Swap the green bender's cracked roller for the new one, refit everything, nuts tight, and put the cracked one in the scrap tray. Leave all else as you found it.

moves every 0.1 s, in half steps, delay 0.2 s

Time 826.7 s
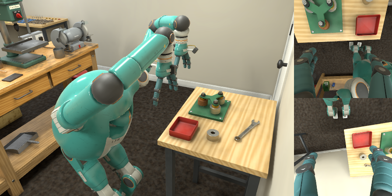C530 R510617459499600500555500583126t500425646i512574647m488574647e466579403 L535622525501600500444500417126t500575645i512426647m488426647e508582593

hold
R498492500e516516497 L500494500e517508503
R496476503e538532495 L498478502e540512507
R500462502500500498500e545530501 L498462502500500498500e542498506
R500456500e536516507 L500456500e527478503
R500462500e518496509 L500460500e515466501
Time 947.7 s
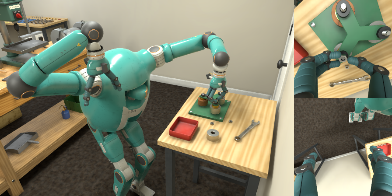C530 R451607446500600500568500573126t500425646i512574647m488574647e388585429 L580663514500600500594500534015t500519630i512487632m488486631e584604589

L500502500500618500500i500498500
L500500500500618500500i500501500
L500500500500618502500i500502500e502504500
L500500498498618502500
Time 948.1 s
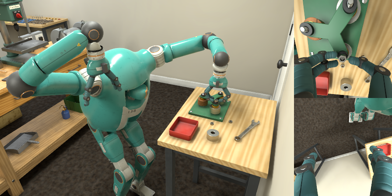C530 R451607446500600500568500573126t500425646i512574647m488574647e388584429 L580663514500600500586500449023t500521630i512479631m488482631e584605589

L500500498498618502500
L500500500500620502500e502502498
L500500500500620502500
L500500500498618502500
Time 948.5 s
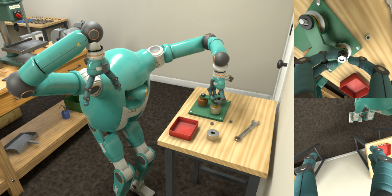C530 R451607446500600500568500573126t500425646i512574647m488574647e388584429 L580663514500600500515500401021t500520630i512481631m488482631e584606589

L498500500498618502500
L498500500498618500500e500500500
L500500500498618500500
L500500502500618502500
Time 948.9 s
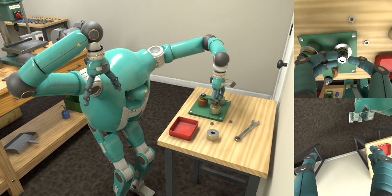C530 R451607446500600500568500573126t500425646i512574647m488574647e388585429 L580663514500600500433500426021t500520630i512481631m488482631e584608589

L500500502500618502500
L500500500498618502500e500502500
L500500500498618502500
L500500500500618502500
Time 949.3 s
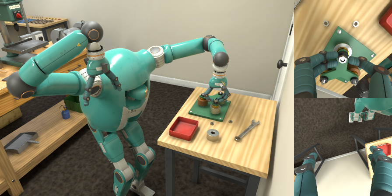C530 R451607446500600500568500573126t500425646i512574647m488574647e388585429 L580663514500600500400500505021t500520630i512481631m488482631e585609589

L500502500500618502500
L500500500498618502500e500500500
L500500500498610502500
L500498500500570500500
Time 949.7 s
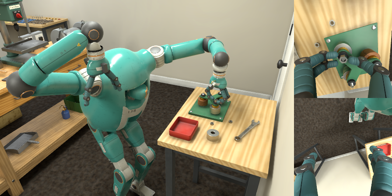C530 R451607446500600500568500573126t500425646i512574647m488574647e388584429 L580663514500600500441500580021t500520630i512481631m488482631e585610589

L500500500
hold
hold
Lt500496500i500504500m500505500
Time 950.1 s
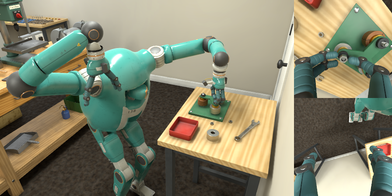C530 R451607446500600500568500573126t500425646i512574647m488574647e388585429 L580663514500600500489500599021t500520630i512481631m488482631e585610589

Lt500495500i500505500
Li500505500m500505500
Lt500501500i500505500m500506500
Lt500502499i500505500m500506500
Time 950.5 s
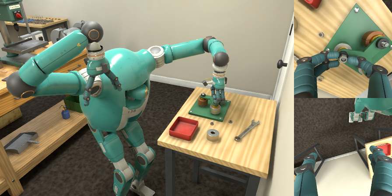C530 R451607446500600500568500573126t500425646i512574647m488574647e388584429 L580663515500600500489500599015t500517630i512485631m488486631e585610589

Li500505500m500506500
Li500505500m500500499
Li500505500
Li500505500
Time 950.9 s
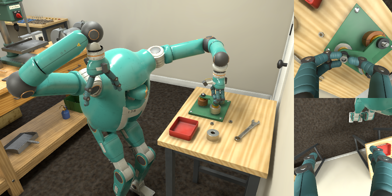C530 R451607446500600500568500573126t500425646i512574647m488574647e388584429 L580663514500600500489500599012t500519630i512490631m488490632e585610589

Lt500496499i500501499m500504499
Lt500494498i500503497m500506498
Lt500492497i500504496m500507498
L500500502500492500500t500495498i500503497m500506498
L500500502500452500500
L500502502500408498500t500495497i500504497m500507496
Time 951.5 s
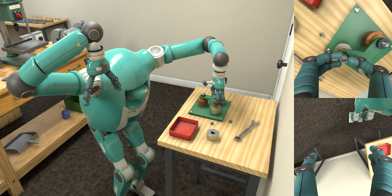C530 R451607446500600500568500573126t500425646i512574647m488574647e388584429 L580663514500600500489500599010t500518629i512492631m488490631e585610589

L500502502500384498500t500494497
L500502502502380500500m500508496e498490502
L500500500502380500500
L498500500502380498500
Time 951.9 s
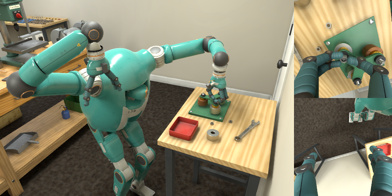C530 R451607446500600500568500573126t500425646i512574647m488574647e388584429 L580663514501600500437501578009t500517629i512492630m488489631e585610589

L498502500500380498500
L498502500500382498500
L498500498500382498500e500492498
L498500498500382500500
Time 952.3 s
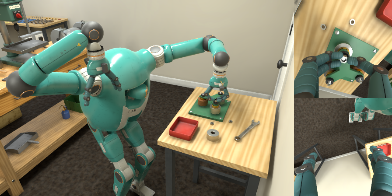C530 R451607446499600500568500573126t500425646i512574647m488574647e387584429 L580663514500600500400500499009t500517629i512492630m488489632e584608589

L497500496500380500500i500504498m500509494
L497500496502380498500
L497500496502382498500e500490498
L497500496500382498500
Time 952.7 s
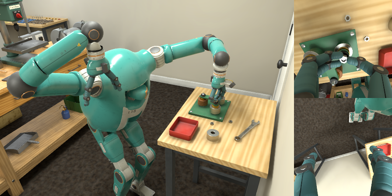C530 R451607446500600500568500573126t500425646i512574647m488574647e388585429 L580663515500600500438500422009t500517629i512492630m488489632e584607590

L499500494500380498500
L499500494500380498500
L499500494500382498500e500494498
L499500494500382498500
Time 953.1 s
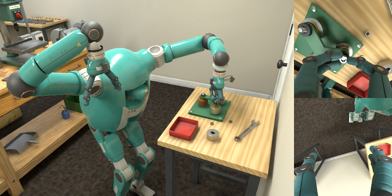C530 R451607447500600500568500573126t500425646i512574647m488574647e388585429 L580663515500600500521500402009t500516629i512492630m488489631e584606590

L501500494500380498500
Re500502500 L501500494500380498500e498490498
L501500494500382498500
L503500495500382498500
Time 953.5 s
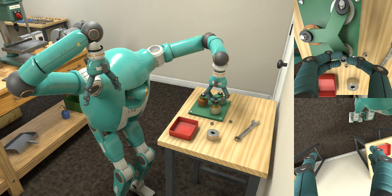C530 R451607447500600500568500573126t500425646i512574647m488574647e388584429 L580662515500600500589500455009t500516629i512492630m488489631e584605590

L503500495500380498500t500495498i500504499m500511494
L503500495500380498500
L503500495500380498500e497488494
L504502497500388500500
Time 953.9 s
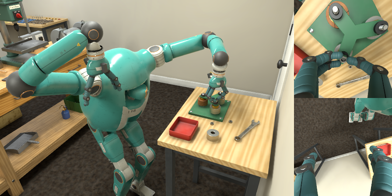C530 R450607446500600500568500573126t500425646i512574647m488574647e388584429 L579662515500600500591500541009t500516629i512492630m488489631e583603590

L504502499500430500500
L504502499500474500500
hold
hold
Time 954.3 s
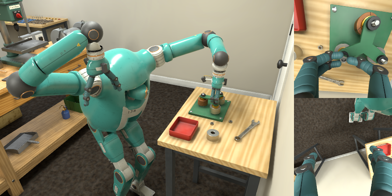C530 R451607446500600500568500573126t500425646i512574647m488574647e388585429 L579662514500600500540500592009t500517630i512493631m488489631e583602590

L504502499500506500500t500496498i500502499m500508495
L504502499500516500500t500499500i500501500m500503499
L504502499500552500500t500501500i500499500m500499500
L504502501500590500500t500502500i500498500m500497500
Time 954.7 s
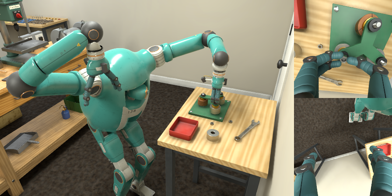C530 R451607446500600500568500573126t500425646i512574647m488574647e388585429 L579662514500600500539500592009t500517630i512493631m488489631e583602590

L504502499500608500500t500503500i500497500m500496500
L504502499498612502500t500504500i500496500m500495500
L502500500498610502500t500504500i500491499m500494500e500502500
L502500502500610502500t500500499i500491499
